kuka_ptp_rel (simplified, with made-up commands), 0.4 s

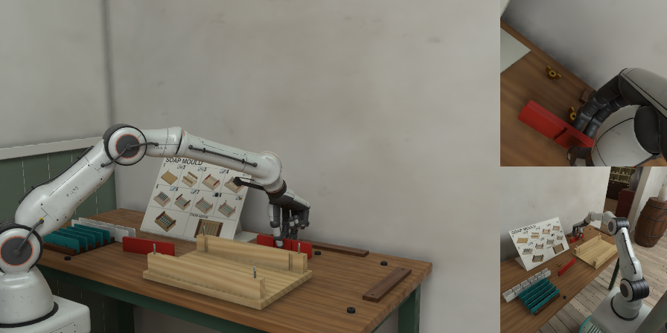R joints 32 44 65 16 50 -63, 766 -336 44, 0 0 -100, 100 2 0, 20, tips 21 45 177, 33 87 178, 9 87 178, -14 57 94, -30 55 85. Torso joints 400. Base. Camera -674 -1200 558, 81 56 -16, 56 -83 -2

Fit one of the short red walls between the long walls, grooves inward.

GRIP(7.5)
SET_thumb({thumb_x 0.2, thumb_y 4.9, thumb_z 0.0})
SET_index({index_x 0.1, index_y -6.2, index_z 0.1})
SET_middle({middle_x 0.0, middle_y -6.3, middle_z 0.1})
